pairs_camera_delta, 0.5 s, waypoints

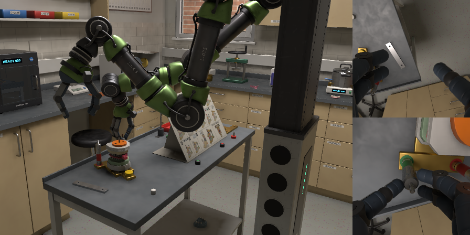R -230 82 1345, -9 97 22, -67 11 -74, 16, tips 0 -18 145, 12 15 146, -12 15 146. L -283 -18 920, -2 96 29, -83 14 -53, 56, tips 0 37 145, 12 -36 147, -12 -36 147. Base. Camera 590, 2 -96 -29

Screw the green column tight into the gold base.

R: position x=+0 y=+1 z=+1 rotation rx=+2.3 ry=-64.5 rz=-19.6 grip=-1 thumb thumb_x=+0 thumb_y=+0 thumb_z=+0 index index_x=+0 index_y=+0 index_z=+0 middle middle_x=+0 middle_y=+0 middle_z=+0 | L: position x=+0 y=+0 z=+0 grip=+1 thumb thumb_x=+0 thumb_y=+0 thumb_z=+0 index index_x=+0 index_y=+0 index_z=+0 middle middle_x=+0 middle_y=+0 middle_z=+0 | base forward=+0 left=+0 turn_left=+0.0
